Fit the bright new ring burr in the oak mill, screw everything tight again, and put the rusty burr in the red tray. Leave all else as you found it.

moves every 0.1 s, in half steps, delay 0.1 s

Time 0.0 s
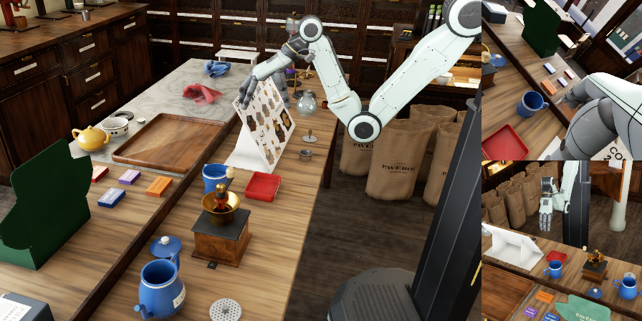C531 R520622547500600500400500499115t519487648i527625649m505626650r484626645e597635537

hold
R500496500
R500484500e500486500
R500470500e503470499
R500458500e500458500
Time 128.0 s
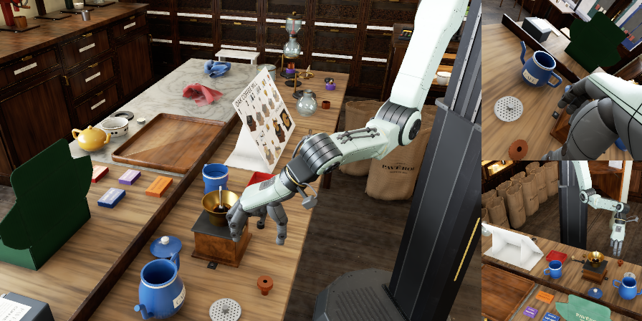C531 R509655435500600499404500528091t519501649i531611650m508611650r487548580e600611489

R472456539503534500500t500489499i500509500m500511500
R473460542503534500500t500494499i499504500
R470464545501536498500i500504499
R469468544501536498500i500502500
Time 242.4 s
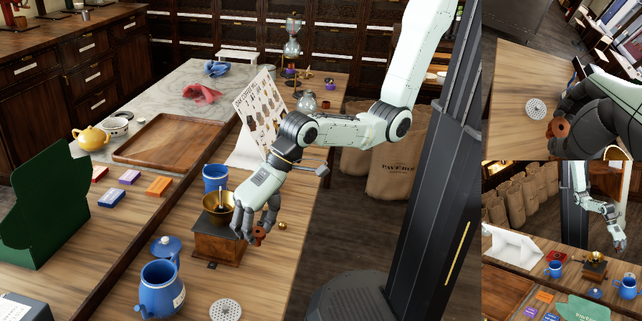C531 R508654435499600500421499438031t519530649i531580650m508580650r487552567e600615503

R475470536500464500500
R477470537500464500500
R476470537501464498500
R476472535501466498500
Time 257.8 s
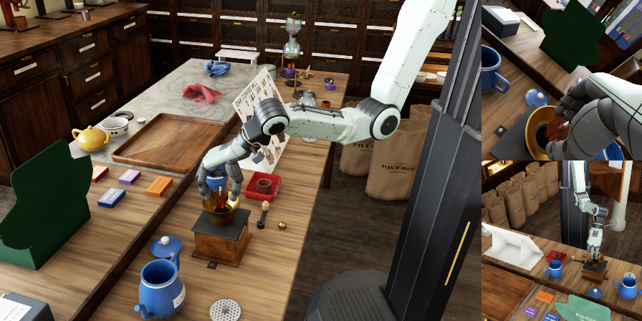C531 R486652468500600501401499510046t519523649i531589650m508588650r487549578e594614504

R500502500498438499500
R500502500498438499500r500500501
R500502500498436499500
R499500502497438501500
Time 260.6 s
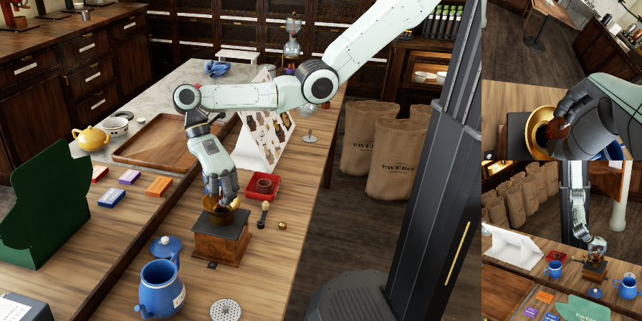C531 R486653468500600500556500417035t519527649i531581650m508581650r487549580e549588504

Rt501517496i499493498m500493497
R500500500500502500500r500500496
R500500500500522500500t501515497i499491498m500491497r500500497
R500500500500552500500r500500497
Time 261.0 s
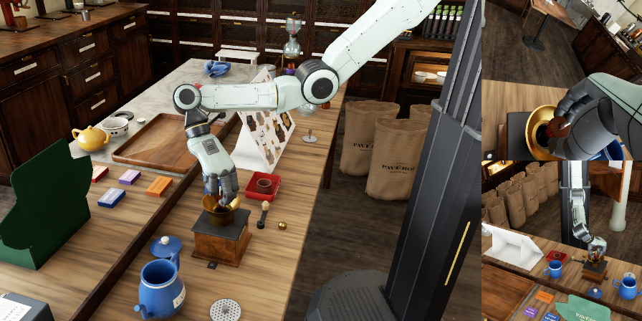C531 R486653468500600500551500414032t519530648i531581650m508581650r487549575e551590505

R502500501499572502500r500500497
R502500501499582502500r500501497
R500500500500584500500
R500502500500582500500t502516496r500501497
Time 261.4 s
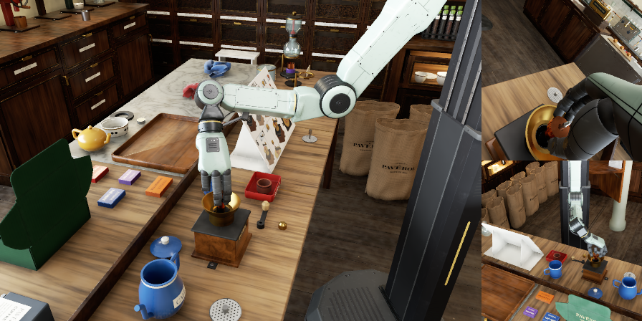C531 R486653468500600500494500400032t518530649i531581650m508581650r487549571e568603509

R500502500499580502500
R500500500499578502500
R500500500499574502500t503516496r500501498
R500500500499570502500
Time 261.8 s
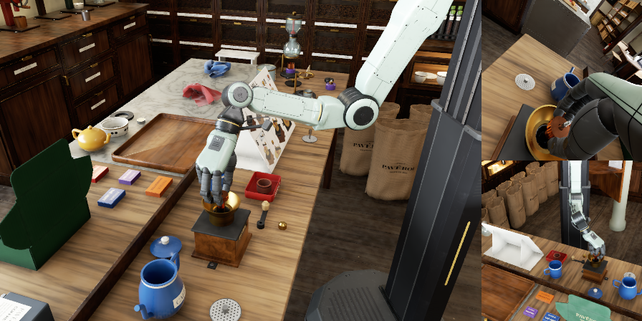C531 R486653468500600500440500420032t519530649i531581650m508581650r487550569e584611510

R500500500500566500500
R500500500502564501500
R500500500502564501500
R500500500499562502500
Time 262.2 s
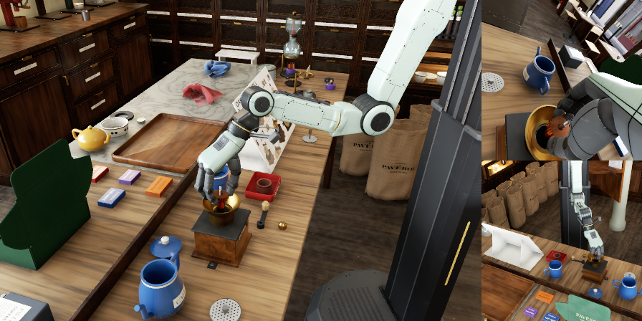C531 R486653468500600500409500459032t520530649i531581650m508580650r487551568e593614508

R500500500499562502500
R500500500500562500500
R498500499501564498500
R498500499500566500500
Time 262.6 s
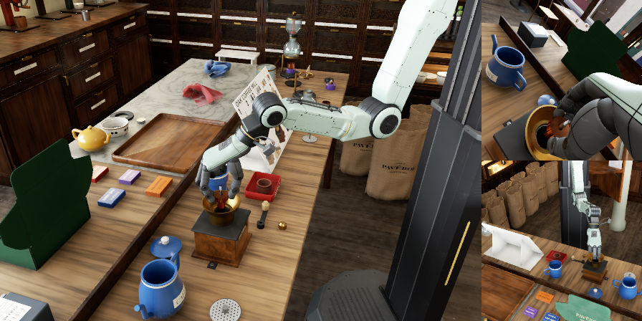C531 R486653468500600499400500506032t520529649i531581650m508580650r487551568e594614504

R498500499502566501500
R498500499500570500500
R498500499500574500500
R498500499501576498500
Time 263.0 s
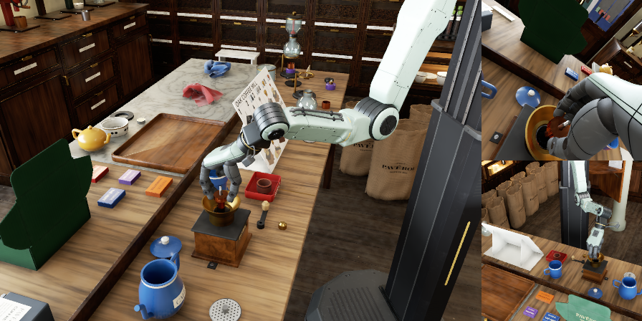C531 R486653468499600499417499555032t520529649i531580650m508580650r487551568e588611497

R498500499501580498500
R498500499501584498500
R498500499499584497500
R498500499499572497500
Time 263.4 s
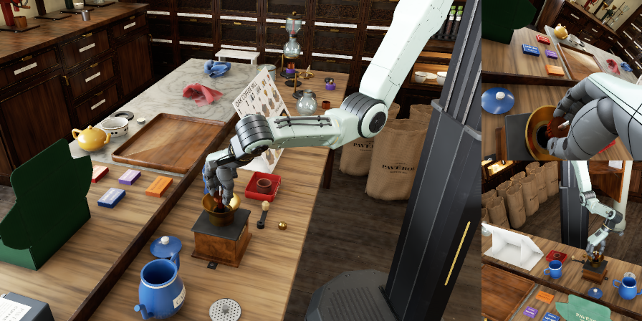C531 R486653468499600500465500594032t519529649i531580650m508580650r487551568e575603487

R498500499501540498500
hold
hold
Rt502515497i499493498m499494498r500501500
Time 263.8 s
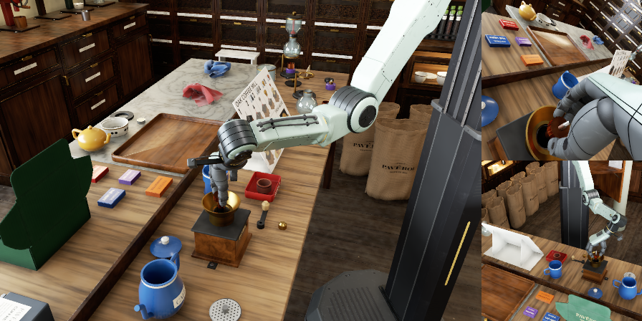C531 R486653468499600501482499598032t519529648i531580650m508580650r487551568e570599484

Rt501507499i500497499m500497499
Rt499500500i500501500m501500500r500499500
R500500500498494499500t500499500m501501500r500499500
R500500500498464499500i500501500m500501500
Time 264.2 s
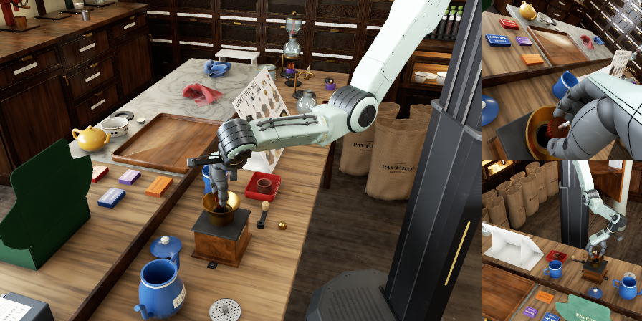C531 R486653468499600500476500597035t518527649i531582650m509582650r487550568e570599484

R500502500500434500500t500499500
R502502501500420500500t500498500i500502500m500502500
R502500501500416500500t500494500i500506500m500506500r500500502
R502500501499418502500t501496500i500506500m500507500r500499506
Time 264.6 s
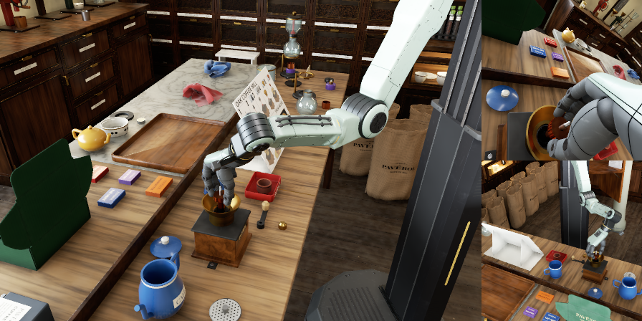C531 R486653468500600500431500572040t518525649i531584650m509584650r487550568e583608493

R500502500499420502500t501498500m500504500r500497507
R500502500499424502500t501501500r500498508
R499500502499430502500r500499506
R502500501500434500500r500500504
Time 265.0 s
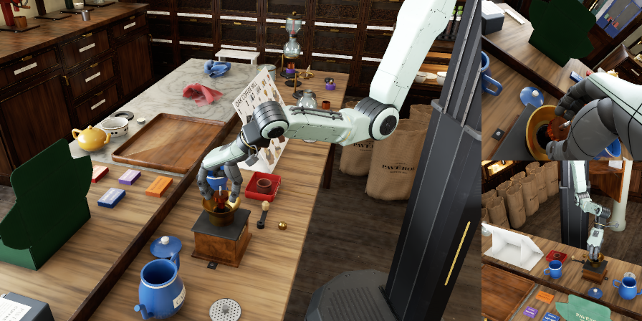C531 R486653468500600500403500523045t519524649i531588650m509589650r487548577e593614502

R500500500500434500500r500500503
R500502500499436502500
R499500502497438501500
R500500500498438499500
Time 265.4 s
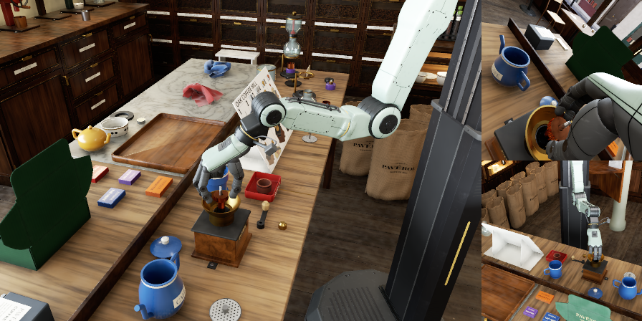C531 R486653468499600501403499474045t519524649i531588650m509588650r487548580e594615507

R500500500498438499500
R500502500500436500500
R499500502500436500500
R499500502499434497500
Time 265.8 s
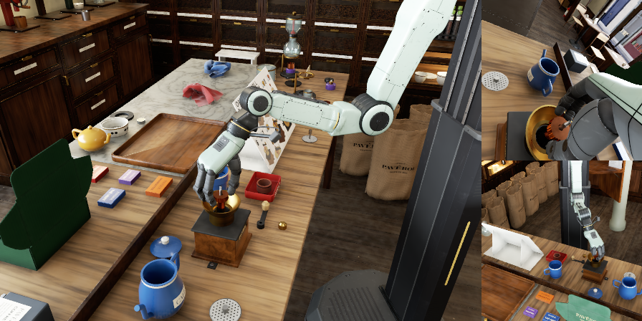C531 R486653468499600501431500428045t519524649i531588650m509588650r487548580e588613509

R500500500499430497500
R500500500500428500500
R499500502500424500500
R500500500501420498500
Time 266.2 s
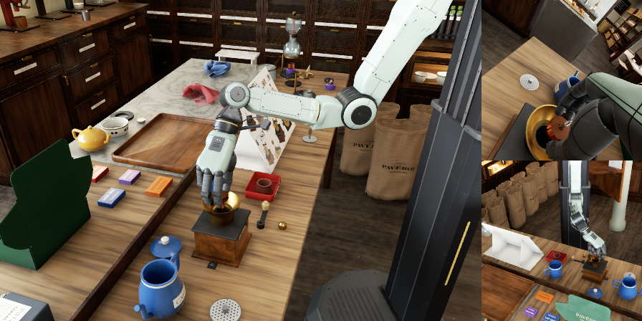C531 R486653468498600500473500404045t519524649i531588650m509588650r487548580e575607510

R500500500501418498500
R500500500501416498500
R500498500502420497500
R500498500502424497500
